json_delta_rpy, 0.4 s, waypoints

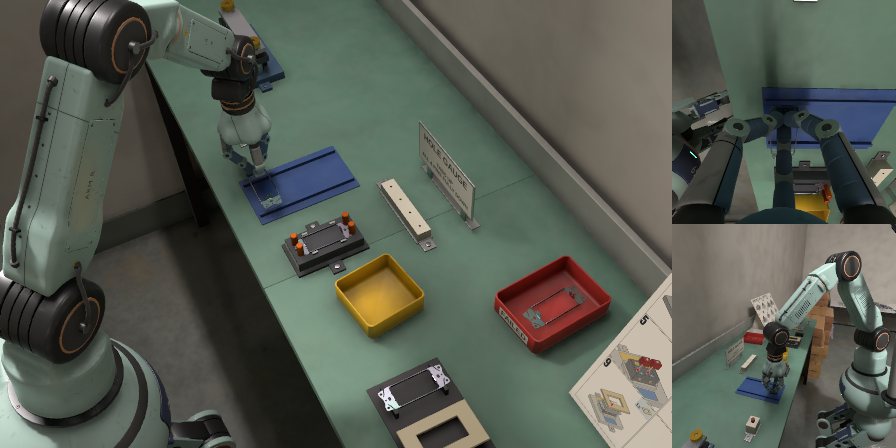R 363 281 901, 1 -3 -100, 86 -51 2, 1, tips 0 -9 146, 7 4 146, -8 4 147. Base. Camera 108 -754 1940, 24 61 -76, 89 -45 -8

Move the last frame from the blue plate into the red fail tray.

{"arm": {"position": {"x": 31.2, "y": -49.3, "z": 40.0}, "rotation": {"roll": -0.3, "pitch": 0.2, "yaw": 9.3}, "grip": 0.00, "thumb": {"thumb_x": 0.0, "thumb_y": 3.2, "thumb_z": -1.9}, "index": {"index_x": -5.5, "index_y": -2.0, "index_z": -2.9}, "middle": {"middle_x": 6.1, "middle_y": -3.3, "middle_z": -3.3}}, "base": {"forward": 0.2, "left": -0.5, "turn_left": 0.0}}
